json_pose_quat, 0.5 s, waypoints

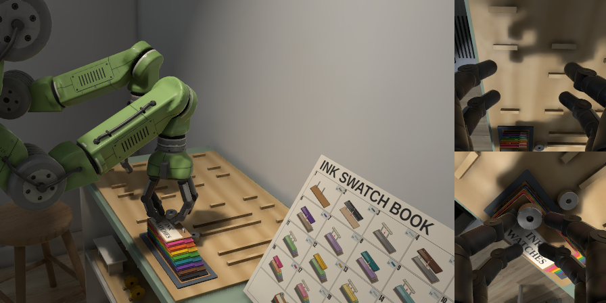R 372 -154 813, -5 -6 -100, 78 -62 0, 27, tips 18 -21 146, 18 22 147, -18 16 145, -18 -16 145. L 396 64 843, 0 0 -100, 100 0 0, 69, tips 18 42 147, 18 -42 147, -18 -42 147, -18 42 147. Base. Camera -11 -1059 1368, 46 80 -38, 88 -48 5
{"right": {"position": [0.372, -0.154, 0.813], "rotation": [0.016, 0.900, 0.433, -0.037], "gripper": 0.027, "thumb": [0.018, -0.021, 0.146], "index": [0.018, 0.022, 0.147], "middle": [-0.018, 0.016, 0.145], "ring": [-0.018, -0.016, 0.145]}, "left": {"position": [0.396, 0.064, 0.843], "rotation": [0.000, -0.707, -0.708, 0.000], "gripper": 0.069, "thumb": [0.018, 0.042, 0.147], "index": [0.018, -0.042, 0.147], "middle": [-0.018, -0.042, 0.147], "ring": [-0.018, 0.042, 0.147]}, "base": [0.000, 0.000, 0.000]}

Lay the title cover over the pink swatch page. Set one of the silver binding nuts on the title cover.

{"right": {"position": [0.385, -0.157, 0.815], "rotation": [0.028, 0.686, 0.726, -0.027], "thumb": [0.018, -0.021, 0.147], "middle": [-0.018, 0.022, 0.147], "ring": [-0.018, -0.021, 0.146]}, "left": {"thumb": [0.018, 0.043, 0.147], "middle": [-0.018, -0.043, 0.147]}}
